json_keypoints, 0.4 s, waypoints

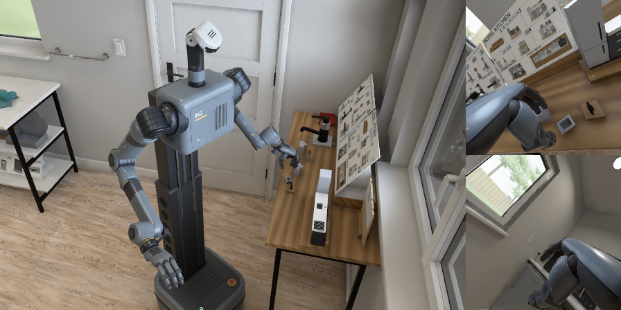R 401 -441 1074, 70 -13 -70, 69 -13 71, 63, tips 17 7 124, 27 86 125, 6 86 125, -16 86 121. L 198 470 943, 2 2 -100, -60 -80 -3, 46, tips 17 -16 123, 26 -78 125, 6 -78 125, -13 -40 67. Base. Camera 1100 -911 2240, -54 58 -61, 72 69 2
{"right": {"points": [316.8, -425.9, 1158.1, 372.0, -435.7, 1044.1, 429.4, -446.4, 1103.2], "thumb": [17.0, 6.6, 123.6], "index": [27.1, 86.0, 124.6], "middle": [5.6, 86.3, 124.7], "ring": [-16.1, 86.1, 121.0]}, "left": {"points": [195.9, 467.3, 1062.6, 178.0, 443.6, 941.7, 218.0, 496.1, 943.5], "thumb": [16.9, -15.6, 123.4], "index": [26.4, -78.1, 124.8], "middle": [5.6, -78.1, 125.0], "ring": [-13.1, -40.5, 66.9]}, "base": [0.0, 0.0, 0.000]}

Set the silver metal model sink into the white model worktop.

{"right": {"points": [317.0, -425.7, 1158.1, 372.2, -435.5, 1044.2, 429.6, -446.2, 1103.2], "thumb": [16.9, 6.4, 123.6], "index": [27.4, 85.6, 124.6], "middle": [5.6, 86.5, 124.8], "ring": [-16.4, 86.0, 120.9]}, "left": {"points": [213.4, 459.5, 993.0, 195.4, 435.8, 872.2, 235.5, 488.4, 874.0], "thumb": [17.1, -15.8, 123.5], "index": [26.4, -77.5, 124.3], "middle": [5.6, -77.7, 124.4], "ring": [-13.2, -40.1, 66.7]}}
